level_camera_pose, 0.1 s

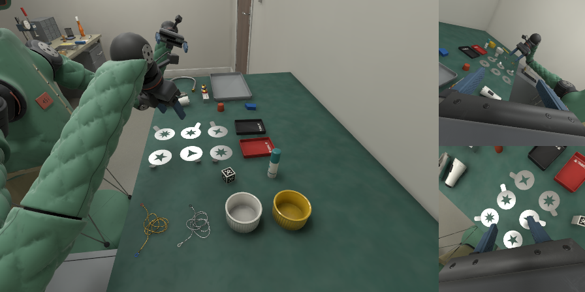R -147 326 563, 22 90 37, 86 0 -51, 63. L -207 247 997, 24 9 -97, -89 -38 -25, 110. Camera 471, -1 63 77, 100 1 0
R463582391522590537586500449063 L448562499524509403411462475110

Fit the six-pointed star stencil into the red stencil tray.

R468586402520591535587500451063 L448562499524509403411463475110
